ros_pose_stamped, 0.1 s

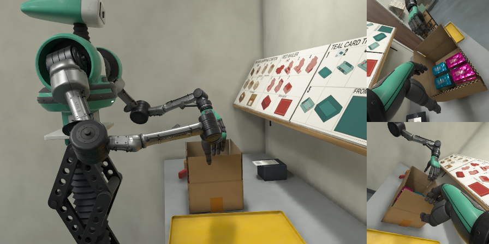R 448 -160 231, 4 41 -91, 21 89 41, 34, tips 15 22 125, 21 72 126, 4 71 125, -13 72 122, -27 74 110. L 493 134 231, 14 1 -99, -19 98 -2, 96, tips 15 12 123, 21 -106 124, 4 -107 125, -13 -107 122, -28 -104 102. Base. Camera 342 -1196 503, 2 99 -14, 100 -3 -6
right_pose: {position: {x: 0.4484, y: -0.1603, z: 0.2313}, orientation: {x: -0.107, y: -0.972, z: -0.211, w: 0.003}}
right_gripper: {position: 0.0343}
right_thumb: {thumb_x: 0.0154, thumb_y: 0.0220, thumb_z: 0.1245}
right_index: {index_x: 0.0212, index_y: 0.0715, index_z: 0.1257}
right_middle: {middle_x: 0.0040, middle_y: 0.0710, middle_z: 0.1253}
right_ring: {ring_x: -0.0126, ring_y: 0.0722, ring_z: 0.1218}
right_little: {little_x: -0.0272, little_y: 0.0744, little_z: 0.1096}
left_pose: {position: {x: 0.4926, y: 0.1341, z: 0.2306}, orientation: {x: -0.095, y: 0.993, z: -0.004, w: 0.072}}
left_gripper: {position: 0.0960}
left_thumb: {thumb_x: 0.0150, thumb_y: 0.0124, thumb_z: 0.1229}
left_index: {index_x: 0.0213, index_y: -0.1063, index_z: 0.1239}
left_middle: {middle_x: 0.0040, middle_y: -0.1066, middle_z: 0.1250}
left_ring: {ring_x: -0.0127, ring_y: -0.1067, ring_z: 0.1216}
left_little: {little_x: -0.0284, little_y: -0.1043, little_z: 0.1017}
base: {forward: 0.0000, left: 0.0000, turn_left: 0.000}

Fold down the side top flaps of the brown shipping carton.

right_pose: {position: {x: 0.4503, y: -0.1623, z: 0.2034}, orientation: {x: -0.111, y: -0.965, z: -0.237, w: -0.016}}
right_gripper: {position: 0.0347}
right_thumb: {thumb_x: 0.0154, thumb_y: 0.0216, thumb_z: 0.1247}
right_index: {index_x: 0.0214, index_y: 0.0717, index_z: 0.1259}
right_middle: {middle_x: 0.0040, middle_y: 0.0705, middle_z: 0.1253}
right_ring: {ring_x: -0.0126, ring_y: 0.0723, ring_z: 0.1219}
right_little: {little_x: -0.0272, little_y: 0.0742, little_z: 0.1096}
left_pose: {position: {x: 0.4890, y: 0.1301, z: 0.2043}, orientation: {x: -0.094, y: 0.993, z: -0.004, w: 0.071}}
left_thumb: {thumb_x: 0.0151, thumb_y: 0.0119, thumb_z: 0.1229}
left_index: {index_x: 0.0213, index_y: -0.1062, index_z: 0.1240}
left_middle: {middle_x: 0.0044, middle_y: -0.1069, middle_z: 0.1251}
left_little: {little_x: -0.0286, little_y: -0.1052, little_z: 0.1016}
base: {forward: -0.0001, left: 0.0000, turn_left: 0.000}
